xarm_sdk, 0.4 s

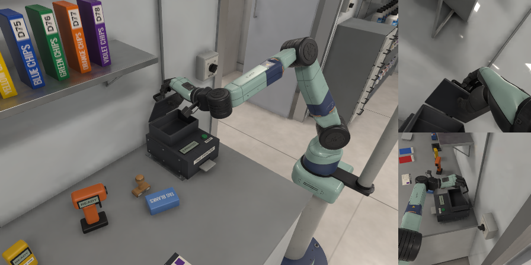R 499 484 246, 72 0 -70, 70 0 72, 27, tips 15 26 124, 21 67 125, 4 69 126, -12 68 122, -28 70 109. Camera -168 1086 754, 52 -61 -60, -75 -66 3
arm.set_servo_cartesian([498.7, 484.3, 246.1, 134.2, 0.2, 89.8])
arm.set_gripper_position(240)
arm.move_thumb(15.2, 25.8, 124.0)
arm.move_index(21.0, 67.3, 125.3)
arm.move_middle(4.1, 68.6, 125.7)
arm.move_ring(-12.5, 68.1, 121.8)
arm.move_little(-27.5, 70.0, 109.1)

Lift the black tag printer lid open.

arm.set_servo_cartesian([552.8, 484.6, 246.5, 135.9, 0.0, 90.3])
arm.set_gripper_position(227)
arm.move_thumb(15.2, 26.8, 125.0)
arm.move_index(21.0, 67.4, 125.3)
arm.move_middle(4.1, 68.4, 125.0)
arm.move_ring(-12.5, 67.4, 121.8)
arm.move_little(-27.5, 69.9, 109.1)
